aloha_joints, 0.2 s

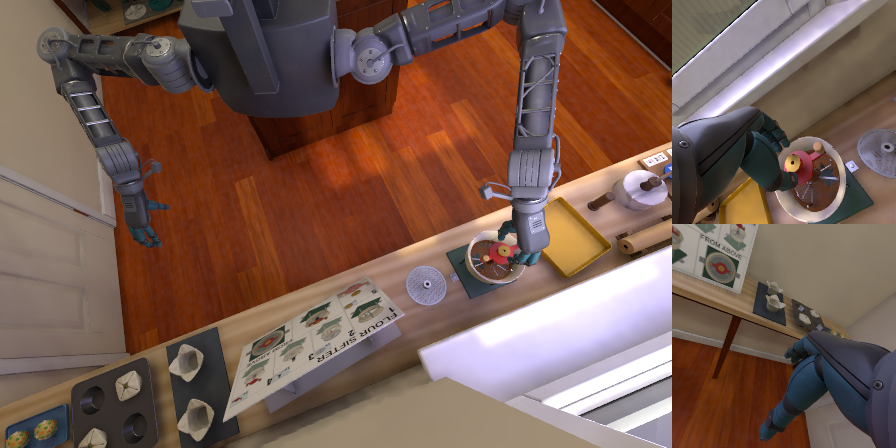R joints 89 107 -104 144 -129 53 -132, 370 -366 142, 0 0 -100, 100 0 0, 96, tips 15 -12 123, 21 106 124, 4 106 125, -13 107 122. L joints 27 114 -44 112 79 -38 44, 441 582 201, -1 0 -100, -92 -39 1, 40, tips 15 -19 124, 23 -74 126, 7 -74 125, -10 -40 66. Torso joints 293. Base. Camera 665 244 943, -35 -10 -93, -4 99 -9
[0.473, 1.991, -0.775, 1.954, 1.379, -0.670, 0.768, 0.42, 0.015, -0.019, 0.124, 0.023, -0.074, 0.126, 0.007, -0.074, 0.125, -0.010, -0.040, 0.066, 1.554, 1.871, -1.821, 2.505, -2.258, 0.927, -2.296, 1.00, 0.015, -0.012, 0.123, 0.021, 0.106, 0.124, 0.004, 0.106, 0.125, -0.013, 0.107, 0.122, 0.293, 0.000, 0.000, 0.000]

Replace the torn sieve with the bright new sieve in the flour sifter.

[0.459, 1.970, -0.798, 1.948, 1.332, -0.644, 0.799, 0.41, 0.015, -0.019, 0.125, 0.023, -0.074, 0.126, 0.007, -0.074, 0.125, -0.010, -0.040, 0.066, 1.555, 1.871, -1.821, 2.505, -2.258, 0.926, -2.296, 1.00, 0.015, -0.012, 0.123, 0.021, 0.106, 0.124, 0.004, 0.106, 0.125, -0.013, 0.107, 0.122, 0.293, 0.000, 0.000, 0.000]
